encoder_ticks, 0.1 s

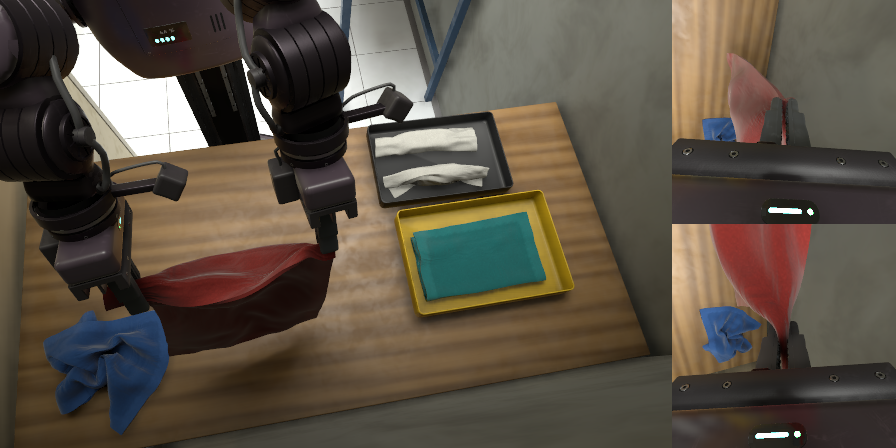R joints 149 27 -121 100 -72 23 69, 550 -135 497, 47 -4 -88, 88 -1 47, 7. L joints 151 20 -122 95 -65 29 -108, 556 85 515, 46 -3 -89, 89 -1 46, 4. Torso joints 803. Base. Camera 701 29 1012, -30 14 -94, 32 95 3
3738,2353,674,3182,1230,2312,2838,7,3763,2277,657,3129,1303,2382,822,4,803,0,0,2048

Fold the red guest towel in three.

3739,2354,675,3183,1230,2310,2840,0,3764,2277,657,3130,1303,2381,821,0,804,0,0,2048
